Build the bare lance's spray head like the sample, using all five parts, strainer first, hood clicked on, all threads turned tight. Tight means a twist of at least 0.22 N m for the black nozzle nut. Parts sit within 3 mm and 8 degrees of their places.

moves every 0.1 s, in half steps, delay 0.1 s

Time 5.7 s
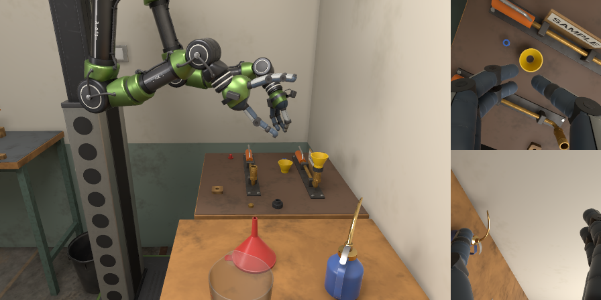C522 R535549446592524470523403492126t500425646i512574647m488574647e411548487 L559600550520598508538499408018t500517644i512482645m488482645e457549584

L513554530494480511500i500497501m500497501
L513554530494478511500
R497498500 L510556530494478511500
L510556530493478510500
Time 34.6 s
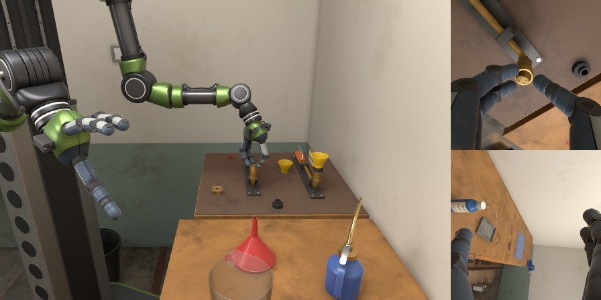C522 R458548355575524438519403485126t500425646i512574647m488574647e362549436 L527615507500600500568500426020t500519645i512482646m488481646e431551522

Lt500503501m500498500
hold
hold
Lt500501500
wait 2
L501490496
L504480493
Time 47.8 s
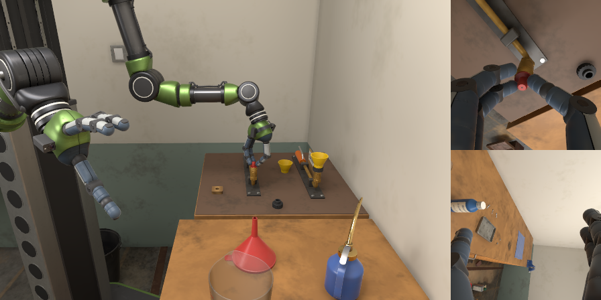C522 R458548355575524438519403485126t500425646i512574647m488574647e362549436 L528615507490599503568509427015t500512644i512479647m488482647e438550522

Lt500507501i500502500
hold
hold
Lt500501500
Lt500501500
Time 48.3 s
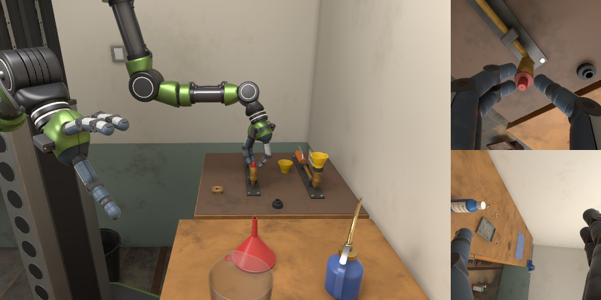C522 R458548355575524438519403485126t500425646i512574647m488574647e362549436 L528615507490599503568509427021t500519645i512481647m488481647e438550522

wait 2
L511482483501498501500t500508500i500492499m500493499
L522466466500494500500t500512500i500489499m500489499
L543462436501488499500i500490500m500490500
L558480412503482497500
L568508393503480497500
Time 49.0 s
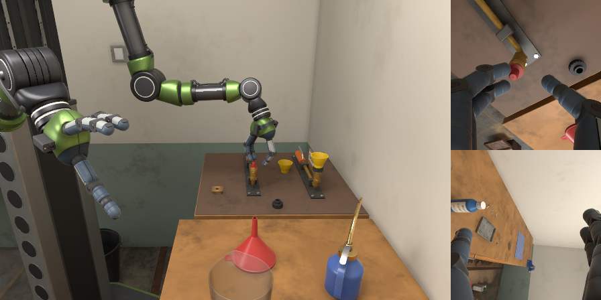C522 R458548355575524438519403485126t500425646i512574647m488574647e362549436 L532610501490599503571509430041t500530645i512472647m488472646e443549519

L569536392503478497500
L558568409503478497500
L544592432503478497500
L526600459503482497500
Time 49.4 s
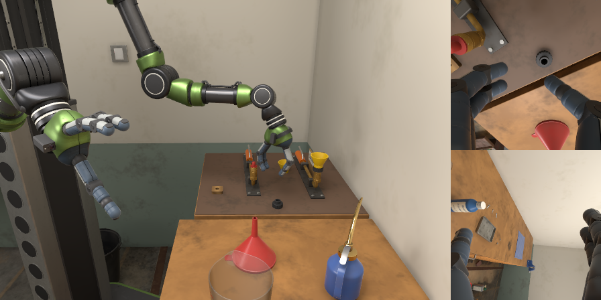C522 R459548354575524438519403485126t500425646i512574647m488574647e362549436 L542616484491599504579510440044t500531645i512470647m488470647e455544513

L514590477501486496500
L507560490501490496500
L503532494
hold
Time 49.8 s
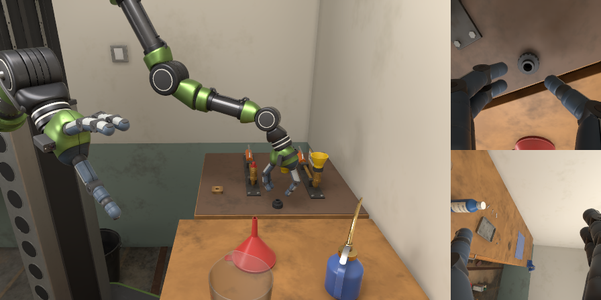C522 R458548355575524438519403485126t500425646i512574647m488574647e362549436 L544629480492600504584509447044t500531645i512470647m488470647e459542510

hold
hold
hold
hold
L503506497
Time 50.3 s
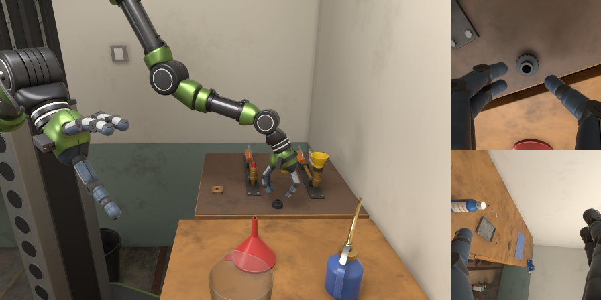C522 R458548355575524438519403485126t500425646i512574647m488574647e362549436 L544629480493600504584509447044t500531645i512470647m488470647e459542510

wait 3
L504522499
L504538499
L504548499
L504548499
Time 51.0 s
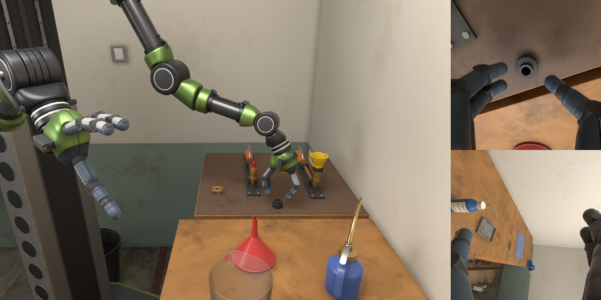C522 R458548355575524438519403485126t500425646i512574647m488574647e362549436 L544633480492600504584509447044t500531645i512470647m488470647e461541509

L504542499
L503536497
L503524497
hold
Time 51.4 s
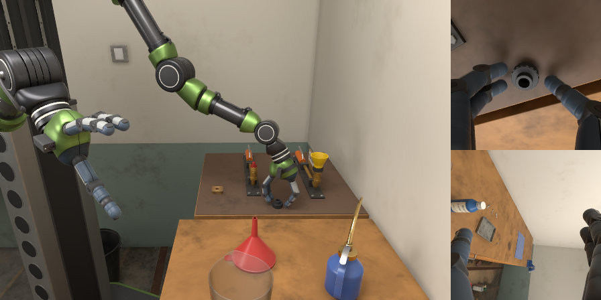C522 R458548355575524438519403485126t500425646i512574647m488574647e362549436 L545639481492600504584509447044t500531645i512470647m488470647e465539508

hold
hold
Lt500496500i500505500m500505500
Lt500495500
Li500505500m500505500
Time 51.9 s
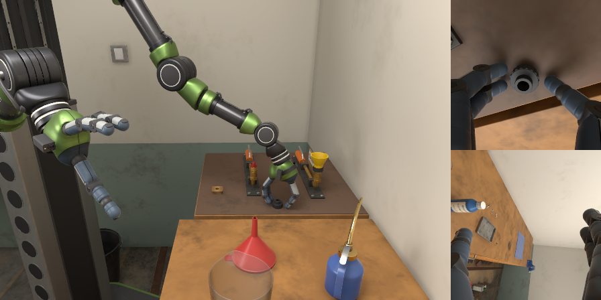C522 R458548355575524438519403485126t500425646i512574647m488574647e362549436 L544639481493600504584509447038t500528645i512474647m488473647e465539508

Lt500495500i500506500m500505500
Lt500495500i500505500m500505500
Li500506500m500505500
Lt500501500i500506500m500505500
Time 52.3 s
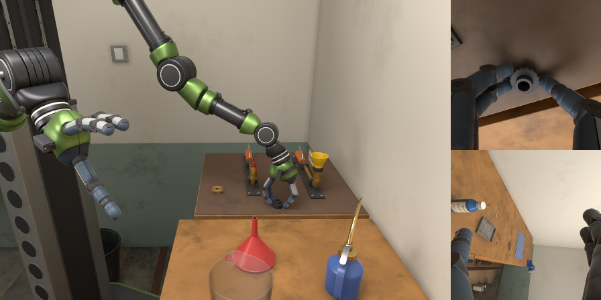C522 R458548355575524438519403485126t500425646i512574647m488574647e362549436 L544639481493600504584509447028t500524645i512479647m488478647e465539508

Lt500498499i500502499m500502499
Lt500492498i500504498m500505498
Lt500486496i500507497m500507497
L504504496t500486495i500509497m500509497
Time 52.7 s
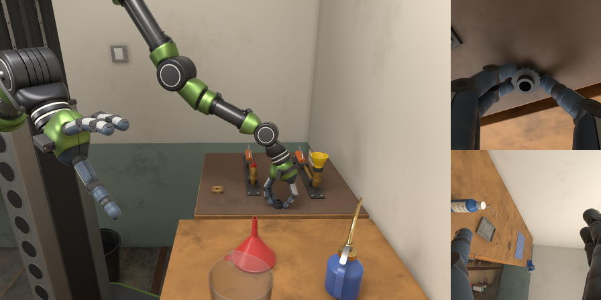C522 R458548355575524438519403485126t500425646i512574647m488574647e362549436 L544639481493600504584509447026t500523645i512480646m488479647e465539508

L504496496t500487496m500510497
L501484496i500510497m500511497
L490466496
L473452496
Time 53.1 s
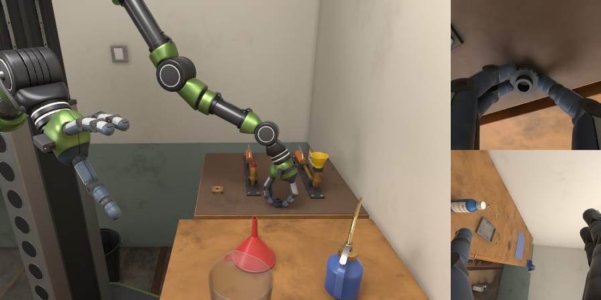C522 R458548355575524438519403485126t500425646i512574647m488574647e362549436 L544637480493600504584509447025t500522645i512480646m488479646e462540509

L453454496
L441468498
L452486498501500501500
L475496498
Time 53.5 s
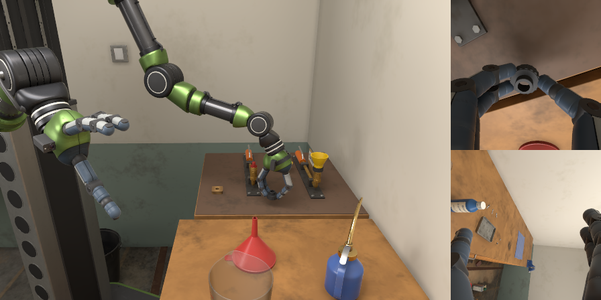C522 R458548355575524438518403485126t500425646i512574647m488574647e362549436 L537630481493600504584508447025t500522645i512480646m488479646e450546513

hold
hold
hold
hold
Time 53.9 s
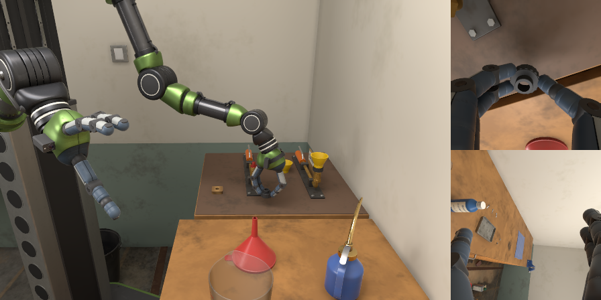C522 R459548355575524438519403485126t500425646i512574647m488574647e362549436 L535629481492600505584509447025t500522645i512480646m488479646e449546513

B495500500
B483501500
B467503500
B455505497
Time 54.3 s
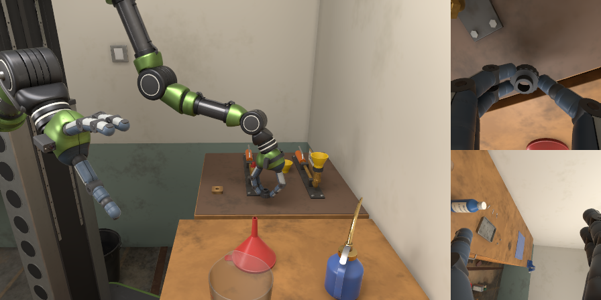C522 R457549356575524439519403485126t500425646i512574647m488574647e356549439 L532630483492600505585509448025t500522645i512480646m488479646e442547515

B454507497
B466503501
B483501503
hold
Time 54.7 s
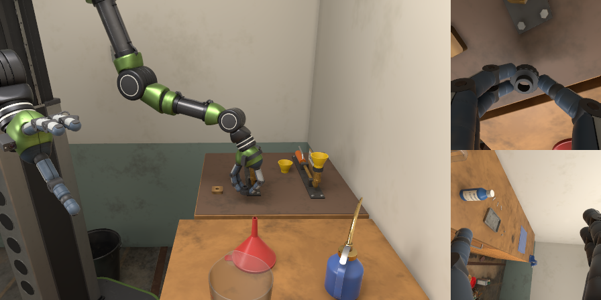C522 R437548362575524438518403484126t500425646i512574647m488574647e340548448 L514628489493600505584508447025t500522645i512480646m488479646e428547524

hold
hold
hold
hold
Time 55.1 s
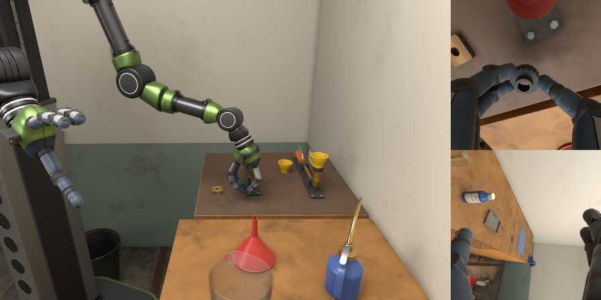C522 R442549363575525438519403484126t500425646i512574647m488574647e341548446 L518630490492600505584510447025t500522645i512480646m488479646e430547524

hold
hold
hold
hold
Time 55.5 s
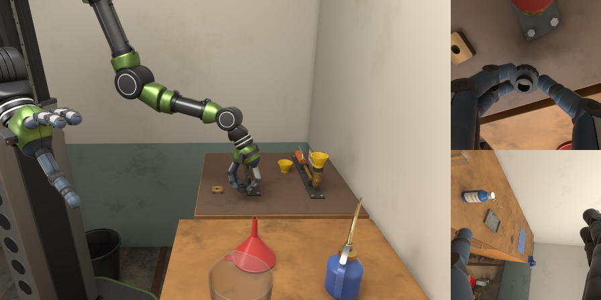C522 R439548364575524438518403485126t500425646i512574647m488574647e340548447 L515629490493600505584509447025t500522645i512480646m488479646e429547524

hold
hold
hold
L501474504
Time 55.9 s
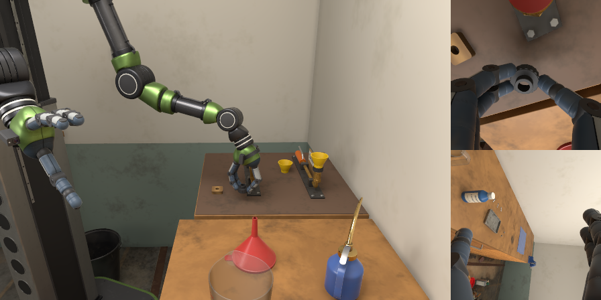C522 R440549363575524438519403484126t500425646i512574647m488574647e340548447 L516629490492600505584509447025t500522645i512480646m488479646e429547524

L503444508
L510412515
L517398525
L533402546
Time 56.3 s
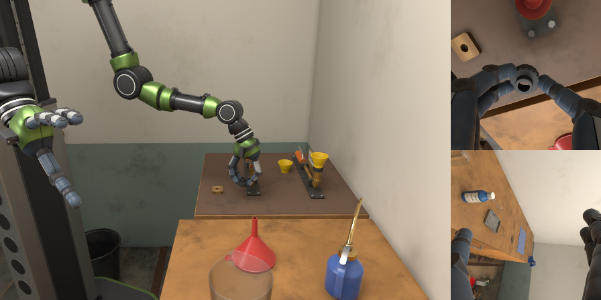C522 R440548364575524438518403485126t500425646i512574647m488574647e340548447 L517617492493600505585508447025t500522645i512480646m488479647e427548525

L545422566
L549452576
L545478569
L530496546
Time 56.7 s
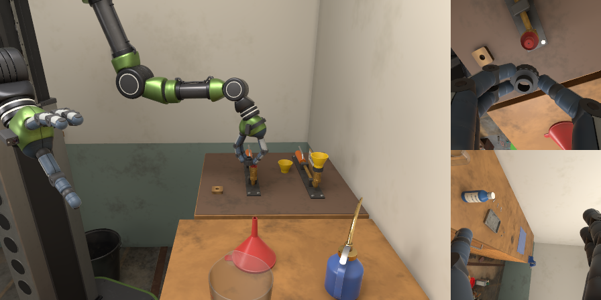C522 R440549363575524438519403485126t500425646i512574647m488574647e340548447 L524606501493600505584509447025t500522645i512480646m488479647e431547527

hold
L507504507
hold
hold
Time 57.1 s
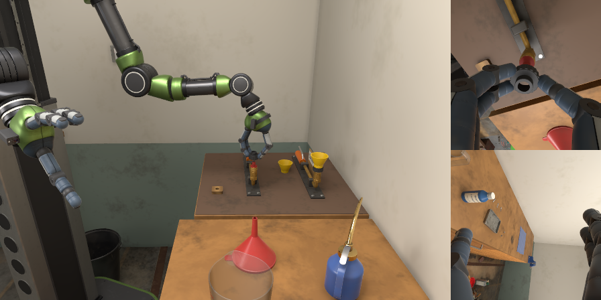C522 R440549363575524438519403485126t500425646i512574647m488574647e340548447 L526606505492600505584509447025t500522645i512480646m488479647e432546528

hold
hold
L503504503
L503502506
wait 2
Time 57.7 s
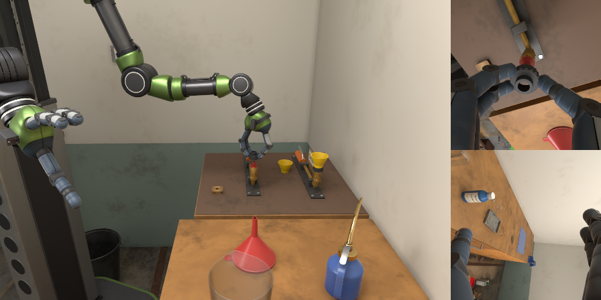C522 R440549364575524438519403485126t500425646i512574647m488574647e340548447 L526606506492600505584509447025t500522645i512480646m488479647e432546528

L503504503
hold
hold
L503520506
L504536507
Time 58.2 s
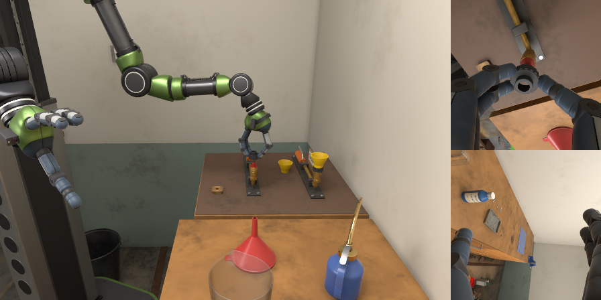C522 R440549363575524438519403485126t500425646i512574647m488574647e340548447 L526607506492600505584509447025t500522645i512480646m488479646e432546528

L504548507
L506546506
L506540503
L504530501
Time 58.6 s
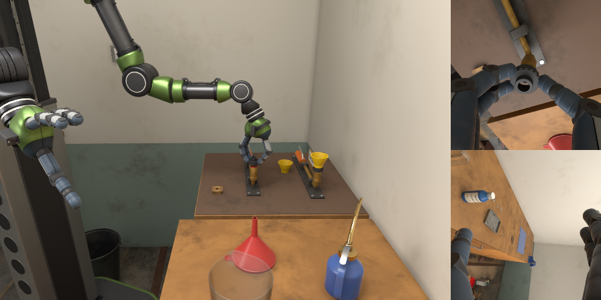C522 R440549364575524438519403485126t500425646i512574647m488574647e340548447 L527613507492600505584509447025t500522645i512480646m488479646e433546528

L503520500
L503512500499500499500
hold
L501506501
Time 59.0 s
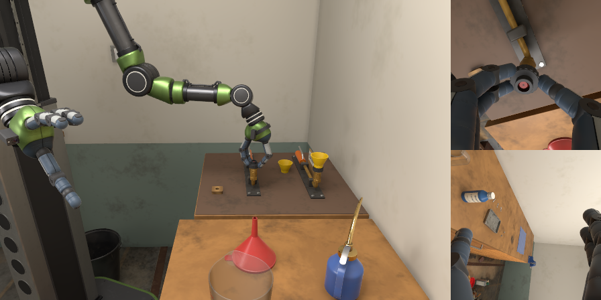C522 R440549364575524438518403485126t500425646i512574647m488574647e340548447 L527615507493600504585508447025t500522645i512481646m488479646e433546528

hold
hold
L501508501501546501500
L500508500501590501500
L500508500501628501500
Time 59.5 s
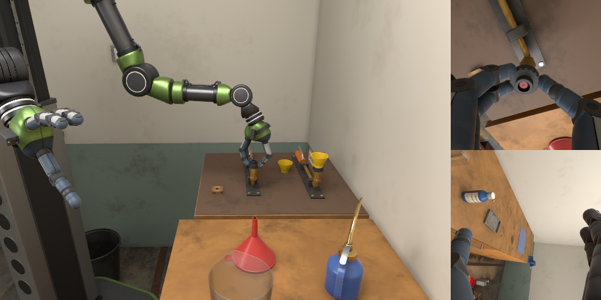C522 R440549363575524438519403485126t500425646i512574647m488574647e340548447 L527615507493600506578509438025t500522645i512481646m488479646e435545528

L500508500500640500500
L500506500499642501500
L499506501499642501500
L500508503499642501500
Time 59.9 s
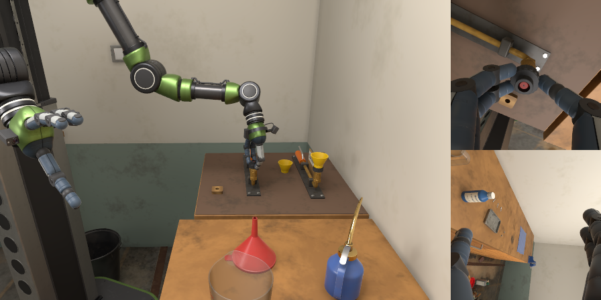C522 R440549363575524438519403485126t500425646i512574647m488574647e340548447 L527615506501600510501510400025t500522645i512481646m488480646e444542529

L500508503499644501500
L500506503500644503500
L500506503500644503500
L501506504501642504500
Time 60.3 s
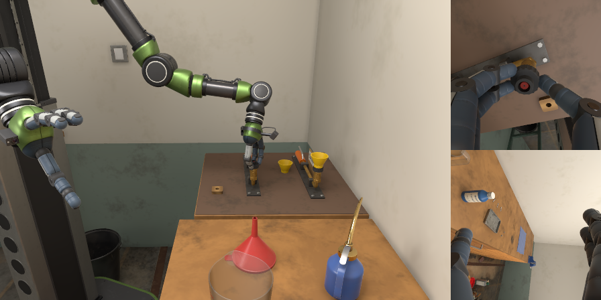C522 R440549363575524438518403485126t500425646i512574647m488574647e340548447 L526615506508599507435510425025t500522645i512481646m488480646e454536526

L501508504501642504500
L503506506503642503500
L503506506501642501500
L503506506501642501500
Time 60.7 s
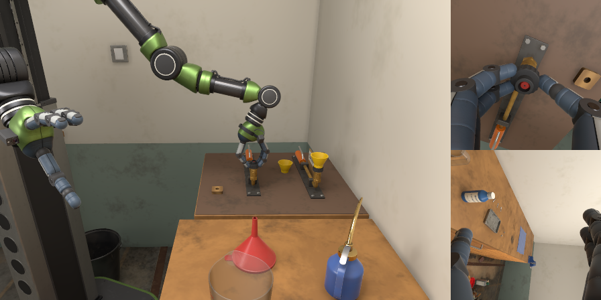C522 R440549363575524438518403485126t500425646i512574647m488574647e340548447 L526615507510599499401510507025t500522645i512481646m488480646e460531522

L504508504501642501500
L506508506503644500500
L506506506503644500500
L507506504503644500500
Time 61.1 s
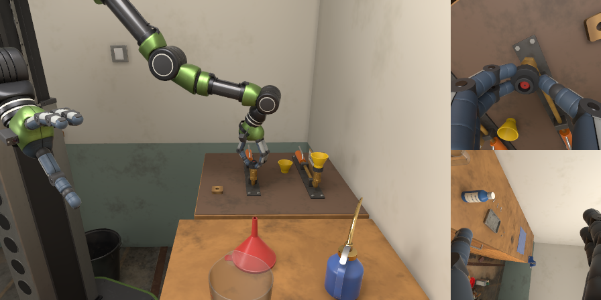C522 R440549364575524438518403485126t500425646i512574647m488574647e340548447 L526615507507599492430510571025t500522645i512481646m488480646e456533519

L507506504503642500500
L506506503503642500500
L506506503503642497500
L507506501503644497500
